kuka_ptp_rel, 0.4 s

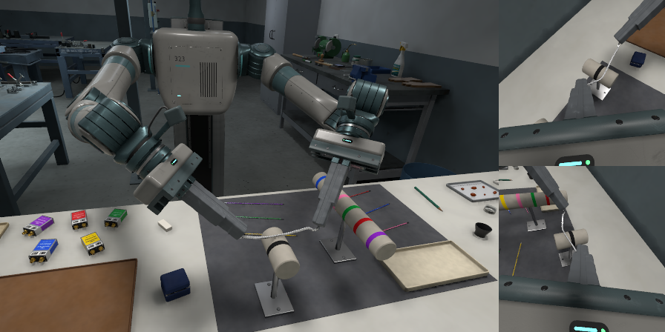R joints 77 4 -46 43 -95 68 -46, 864 84 988, 24 75 -61, 95 -31 0, 0. L joints 65 34 -38 79 -113 75 -11, 844 238 987, 55 -44 -71, -63 -78 0, 0. Torso joints 636. Camera 1260 36 1314, -88 14 -46, 13 99 5

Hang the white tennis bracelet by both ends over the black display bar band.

R: PTP_REL {A1 -2.69, A2 -0.61, A3 -0.64, A4 -0.95, A5 -0.27, A6 -2.61, A7 -1.85}
R: GRIP(0.3)
L: PTP_REL {A1 -5.09, A2 0.22, A3 0.26, A4 1.74, A5 -2.13, A6 -6.00, A7 0.65}
